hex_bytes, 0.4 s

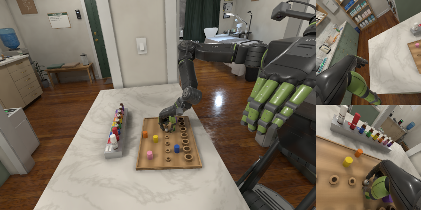R 13 487 647, -4 100 1, -91 -4 42, 11, tips 15 29 124, 16 65 126, 6 44 74, -10 40 66, -21 39 59. L 206 176 269, 0 100 0, 91 0 41, 96, tips 15 12 123, 21 -106 124, 4 -106 125, -13 -107 122, -28 -104 102. Base. Camera 511, -3 48 88, 100 6 0

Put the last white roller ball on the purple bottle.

8018077E8800800800FFF80181F7F780A7BC7EF8008008008008008007FC8007F18017FC802800800800000800800800800800800800800800800800800800800800800800800
